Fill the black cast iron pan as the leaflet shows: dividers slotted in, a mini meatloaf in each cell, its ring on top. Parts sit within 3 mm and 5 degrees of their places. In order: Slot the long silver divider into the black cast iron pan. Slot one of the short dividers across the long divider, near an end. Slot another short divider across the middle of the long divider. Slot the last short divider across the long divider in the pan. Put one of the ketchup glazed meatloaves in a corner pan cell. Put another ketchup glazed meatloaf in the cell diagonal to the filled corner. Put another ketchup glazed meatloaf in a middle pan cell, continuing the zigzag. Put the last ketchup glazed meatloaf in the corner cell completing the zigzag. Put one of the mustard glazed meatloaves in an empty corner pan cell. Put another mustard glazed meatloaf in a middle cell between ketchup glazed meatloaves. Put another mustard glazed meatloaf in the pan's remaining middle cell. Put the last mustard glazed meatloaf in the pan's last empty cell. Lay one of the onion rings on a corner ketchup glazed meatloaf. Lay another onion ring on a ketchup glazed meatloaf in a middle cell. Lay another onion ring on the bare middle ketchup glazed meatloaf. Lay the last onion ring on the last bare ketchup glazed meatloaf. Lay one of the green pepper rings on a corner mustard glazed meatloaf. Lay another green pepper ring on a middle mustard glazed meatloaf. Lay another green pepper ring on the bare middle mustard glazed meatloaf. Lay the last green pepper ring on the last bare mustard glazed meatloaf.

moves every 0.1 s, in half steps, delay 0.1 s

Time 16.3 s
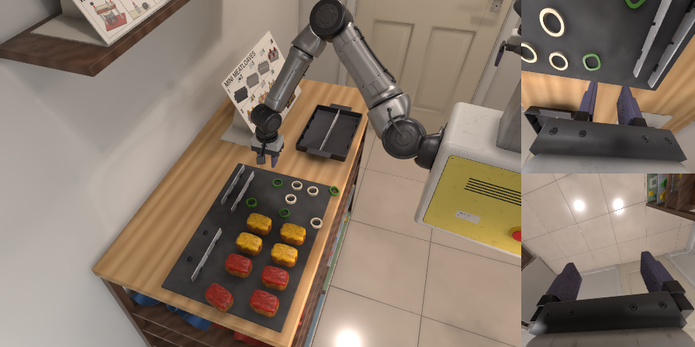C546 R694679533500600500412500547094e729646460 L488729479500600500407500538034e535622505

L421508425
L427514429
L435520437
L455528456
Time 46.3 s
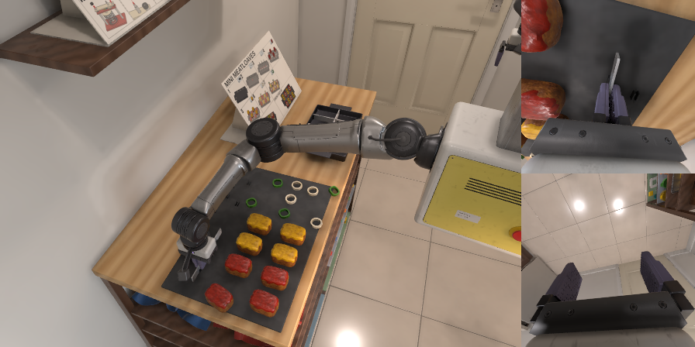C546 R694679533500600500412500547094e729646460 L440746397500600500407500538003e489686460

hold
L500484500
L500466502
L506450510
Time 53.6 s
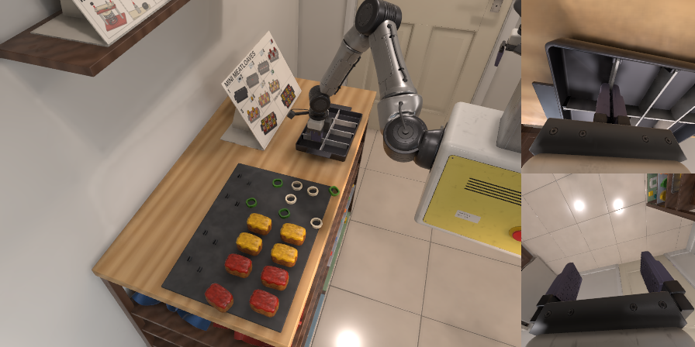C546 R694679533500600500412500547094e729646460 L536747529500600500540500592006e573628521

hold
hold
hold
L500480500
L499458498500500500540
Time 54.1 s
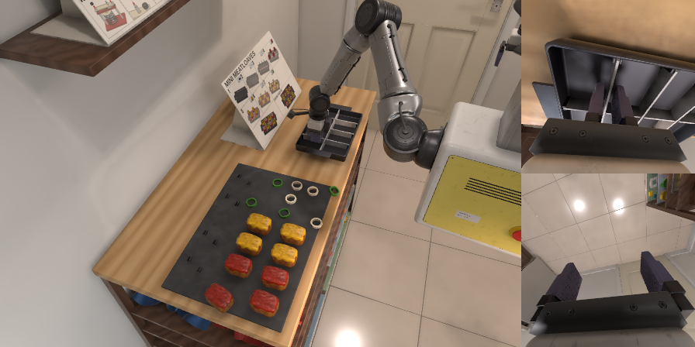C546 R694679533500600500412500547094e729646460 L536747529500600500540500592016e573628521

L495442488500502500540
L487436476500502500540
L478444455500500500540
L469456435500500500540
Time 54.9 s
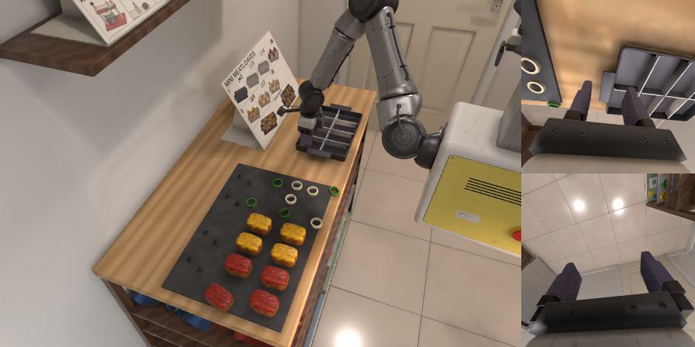C546 R694679533500600500412500547094e729646460 L525729508500600501542499591053e564610509

L450500399498504500500
L450502399498504500500e411490443
L452502400500506500500e435504463
L452502400500506500500e460522496
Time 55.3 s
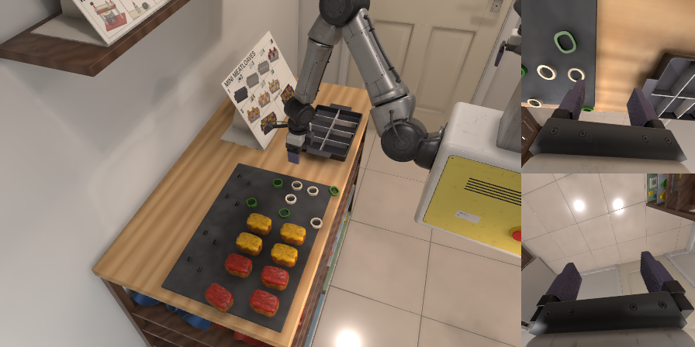C546 R694679533500600500412500547094e729646460 L514729486501600500545499589068e543606496

L450500401500506502500e465530508
L450500401e459538508
L449500399498504500500e453546507
L449500399498506500500e446544495
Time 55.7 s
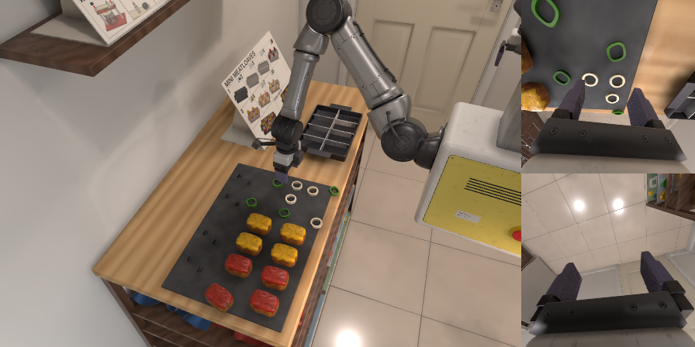C546 R694679533500600500412500547094e729646460 L504729465500600501548499588068e534611496

L450500401500506502500
L450500401500504502500e437554487
L450500401500504500500e437570495
L450500401500504500500
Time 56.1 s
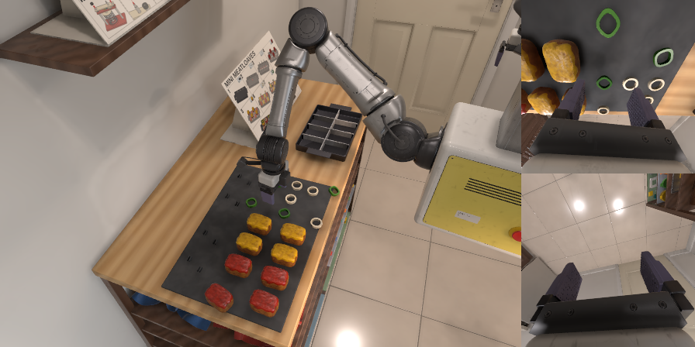C546 R694679533500600500412500547094e729646460 L493729444500600500551500586068e521622494

L450500399500504500500
L450502399500504502500
L450502401500504502500e441596473
L450500401500504500500e444608470
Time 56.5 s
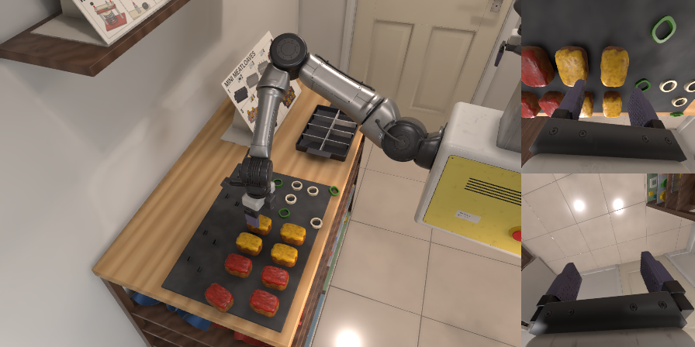C546 R694679533500600500412500547094e729646460 L482729423500600501554499584068e507637489

L450500399498506500500
L450500399500506502500
L450502399
L450502399
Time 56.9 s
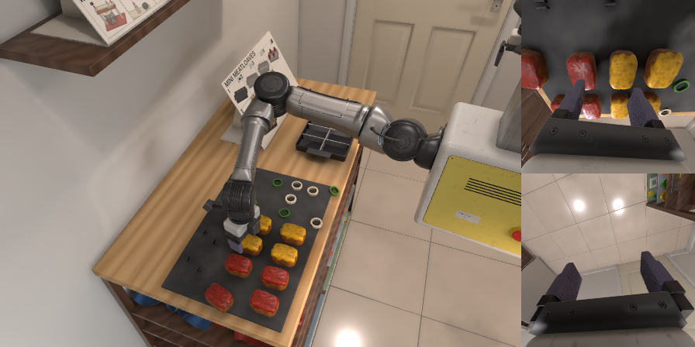C546 R694679533500600500412500547094e729646460 L471728401500600500557500582068e495661479

L450504399500500500500
L450506401
L453512406
L457518413
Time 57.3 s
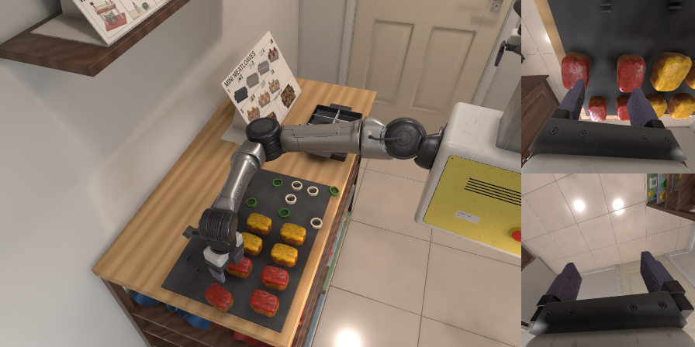C546 R694679533500600500412500547094e729646460 L461729380501600500558499582068e489685460

L470526439
L483532467
L492526490
L496516499
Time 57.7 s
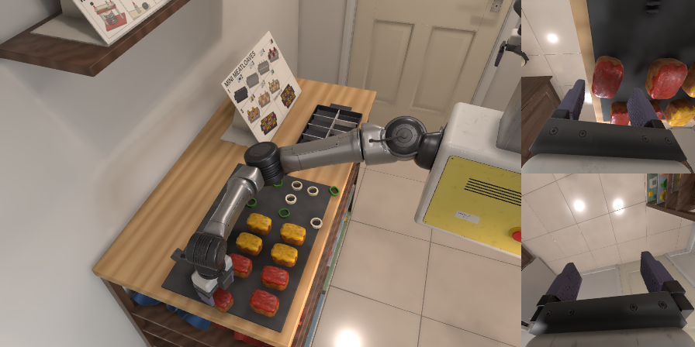C546 R694679533500600500412500547094e729646460 L455735369501600501557499582068e488694444

hold
L500502500
hold
hold
L500514500500504500495
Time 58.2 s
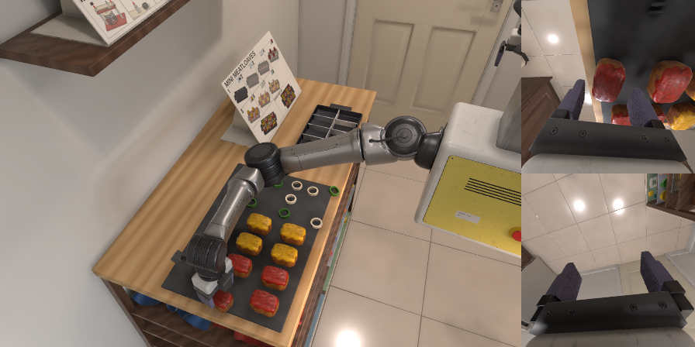C546 R694679533500600500412500547094e729646460 L455736369500600500557500582068e488694443

L500528498500508500500
L502532499500508500500
L502524499
L500514500
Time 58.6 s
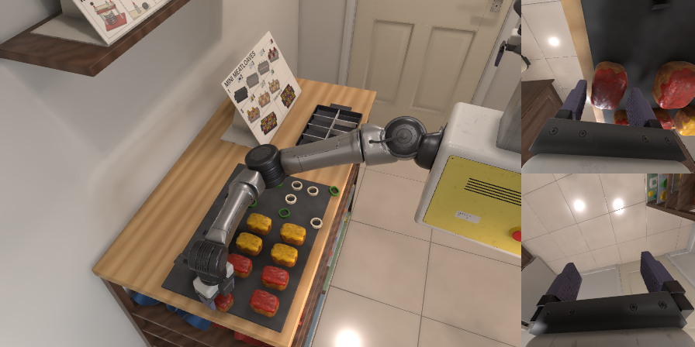C546 R695679533500600500412500547094e729646460 L455741369500600501561499579063e489696443

hold
hold
L500500500500500500482
hold
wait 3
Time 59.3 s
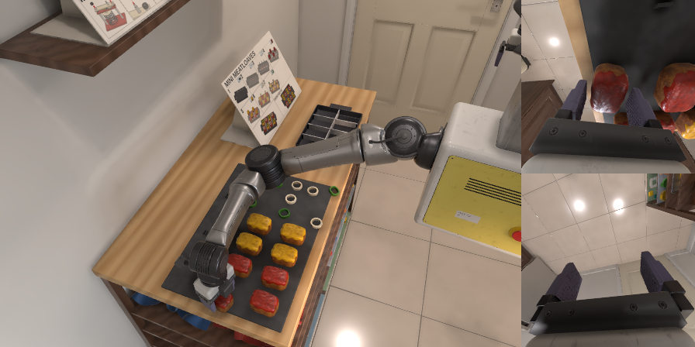C546 R694679533500600500412500547094e729646460 L455743369500600500561500579063e489696443

hold
hold
hold
hold
L500500500500500500496
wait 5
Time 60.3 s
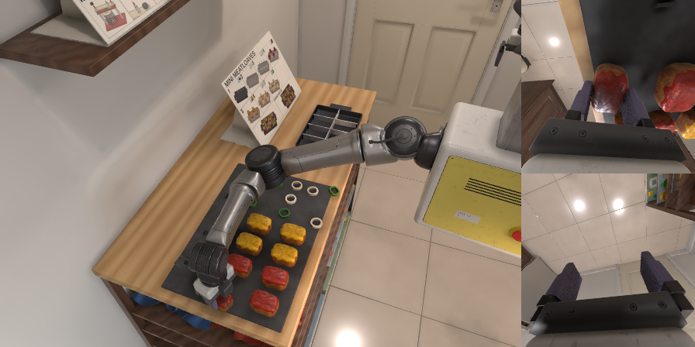C546 R694679533500600500412500547094e729646460 L455742369500600500561500579048e489696443

L500484500
L500466500
L500446500
L501438504
L510444525
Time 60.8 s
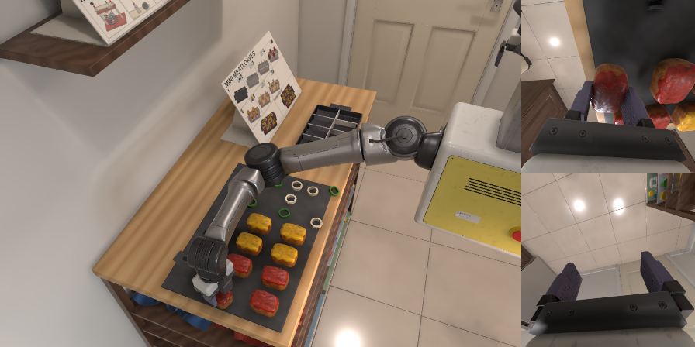C546 R695679533500600500412500547094e729646460 L455736369500600500561500579048e488694443

L523458549e501476556
L535474576500498500500
L543484593
L546490600500498498500
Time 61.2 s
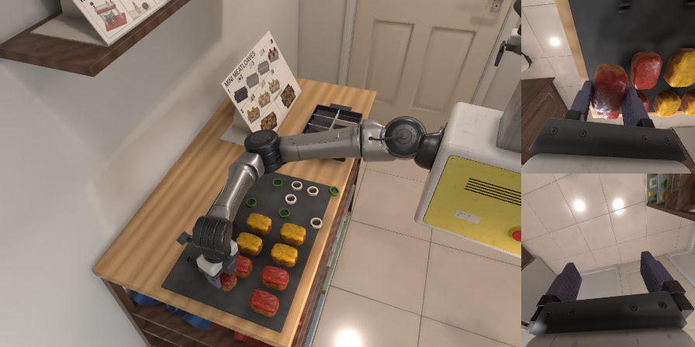C546 R694679533500600500412500547094e729646460 L460727378500600500561500579048e488688455

L547496602500498498500
L547498602500496498500
L547498602
L547498602500496498500
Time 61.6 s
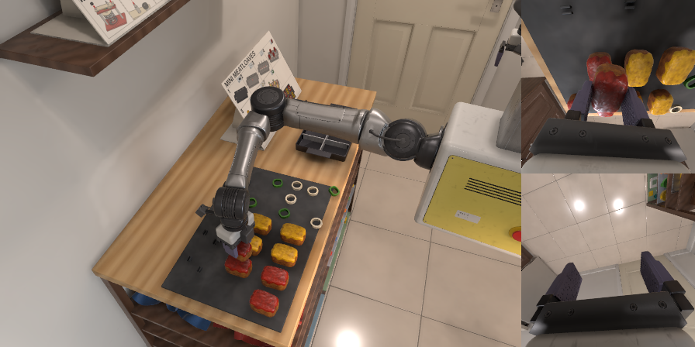C546 R694679533500600500412500547094e729646460 L470726399500600500559500581048e493665476

L547498602500496500500
L547498602500494500500
L547498602
L547498602500496498500
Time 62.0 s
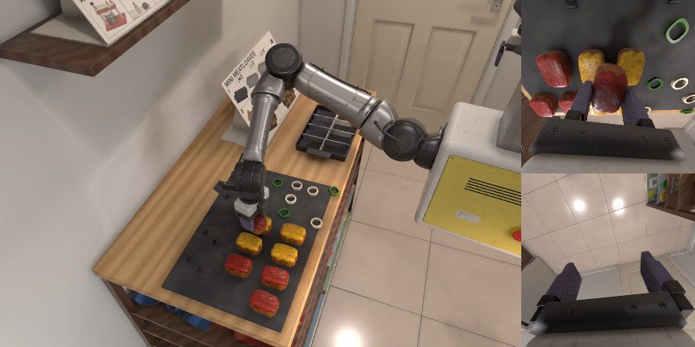C546 R694679533500600500412500547094e729646460 L480726421500600500556500583048e505641488

L547498602500494498500
L547498602500494500500
L546496600500496500500
L546496600500496500500
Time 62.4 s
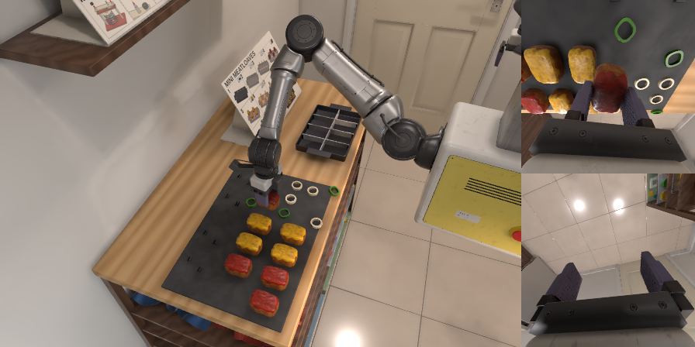C546 R694679533500600500412500547094e729646460 L490725442500600500553500585048e521627497

L548498600500496500500
L548498600500496498500
L548498600500496498500
L546498600500494500500
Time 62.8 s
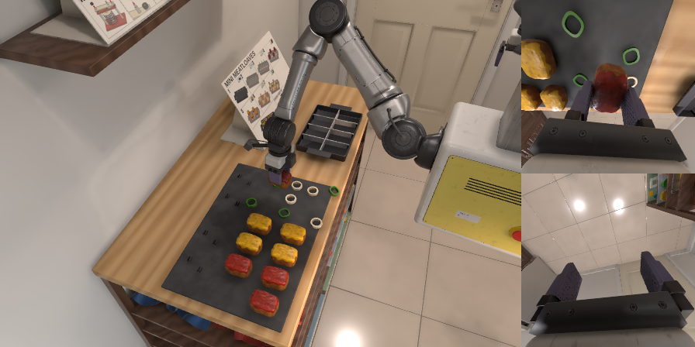C546 R695679533500600500412500547094e729646460 L500725464500600500551500586048e538619505

L545498602
L545498602502496500500e582488520
L548498600502496499500e582492518
L548496600500494500500e585502521
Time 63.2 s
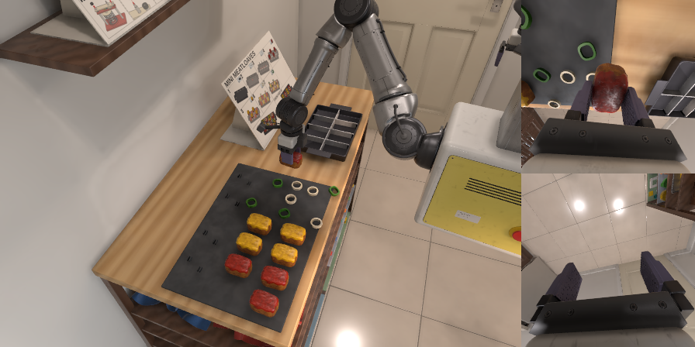C546 R695679533500600500412500547094e729646460 L510725485500600500548500588048e556616511

L548496600500494500500e587508521
L548498600
L546498600500496498500
L546498600500496500500
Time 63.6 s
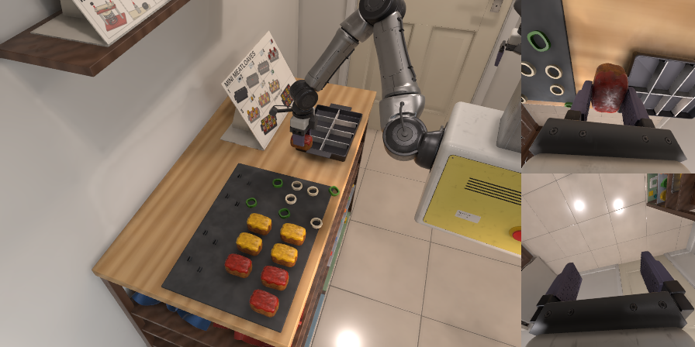C546 R695679533500600500412500547094e729646460 L521725506500600500544500590048e575617515

L548498600502496500500
L547498602502496500500
L545496602500496500500
L545498602500496500500
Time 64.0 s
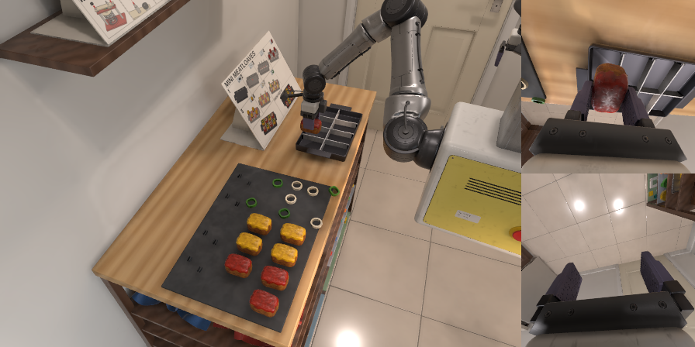C546 R695679533500600500412500547094e729646460 L531724528500600500542500591048e591623518

L546498600
L548500600
L546502600
L543510595e514534510
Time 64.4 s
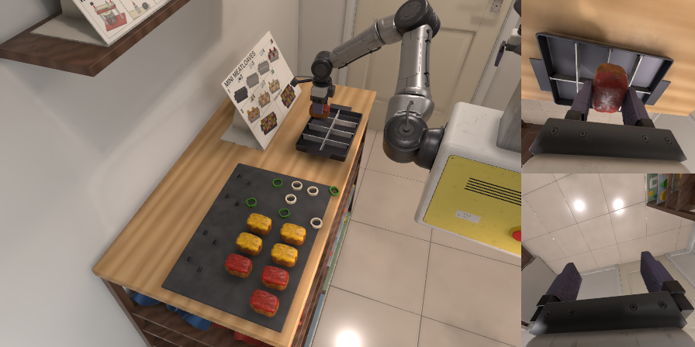C546 R694679533500600500412500547094e729646460 L541724549500600499540501592048e601632520

L539516586e507538512
L527524560
L515528532
L503524511
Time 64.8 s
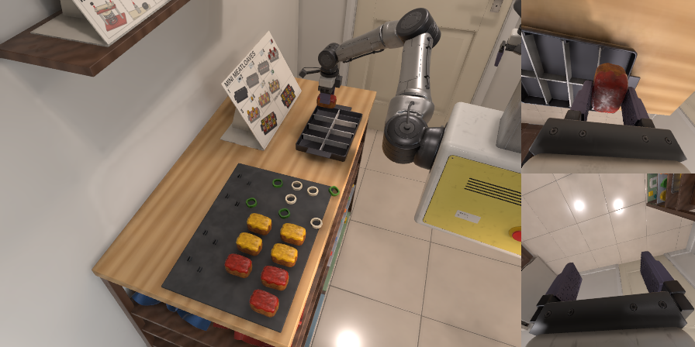C546 R694679533500600500412500547094e729646460 L549728567500600499540501592048e604640522

L499514504
hold
L500500500
hold
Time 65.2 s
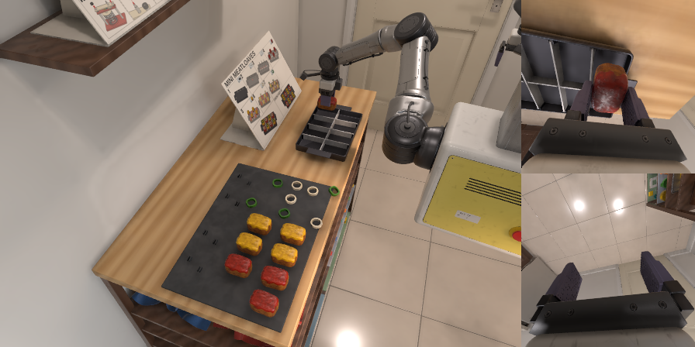C546 R694679533500600500412500547094e729646460 L550731568500600500540500592048e604643523

hold
L498518500
L498536500
L498548500
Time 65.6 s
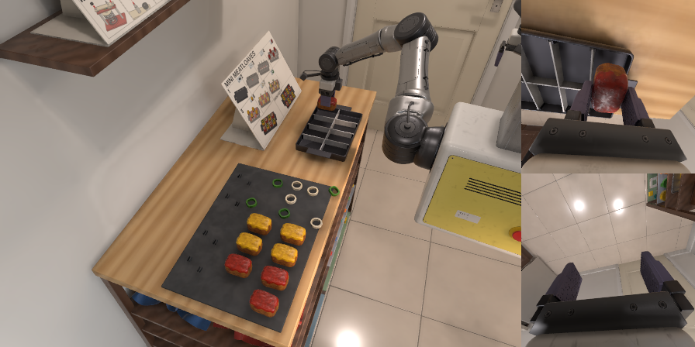C546 R694679533500600500412500547094e729646460 L550732568500600500540500592048e604644524

L500544500
L500534500
L500522500500500500510
L500512500500500500508
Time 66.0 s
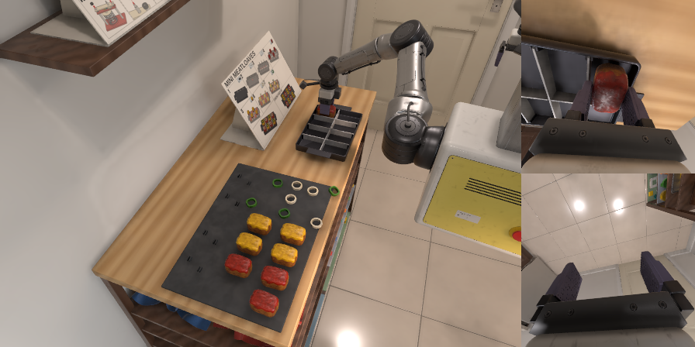C546 R694679533500600500412500547094e729646460 L550742568500600500540500592048e602650525

hold
hold
hold
hold
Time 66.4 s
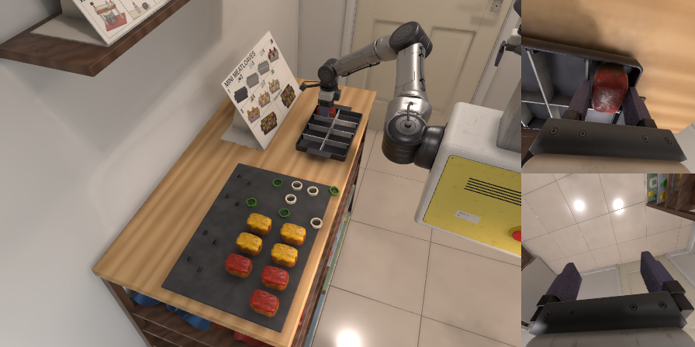C546 R694679533500600500412500547094e729646460 L550743568500600500540500592056e602651526

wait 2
L500480500
L499460498500500500512
L491448485
L483448469
